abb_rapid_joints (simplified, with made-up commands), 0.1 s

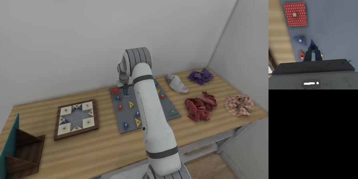R joints 1 52 80 0 47 -4, 697 -11 880, 0 0 -100, 5 -100 0, 11. Torso joints 541. Base. Camera 3 126 1577, 70 -21 -68, -29 -96 0
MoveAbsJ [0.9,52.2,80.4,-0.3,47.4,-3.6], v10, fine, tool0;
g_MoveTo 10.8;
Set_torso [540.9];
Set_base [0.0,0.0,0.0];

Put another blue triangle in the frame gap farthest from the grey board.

MoveAbsJ [-3.9,51.6,81.7,-0.3,46.7,-5.8], v400, fine, tool0;
g_MoveTo 0.0;
